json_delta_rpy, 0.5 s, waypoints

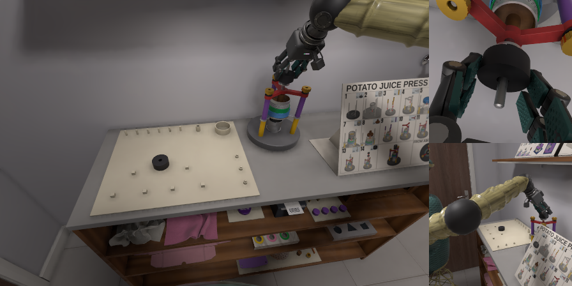R 783 -281 273, 58 5 -82, -7 100 1, 56. Base. Head -3 41. Camera 135 -6 525, 75 -4 -66, -5 -100 0

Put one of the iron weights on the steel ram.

{"arm": {"position": {"x": -1.8, "y": 1.0, "z": -6.0}, "grip": 0.39}, "base": {"forward": 0.0, "left": 0.1, "turn_left": 0.0}}
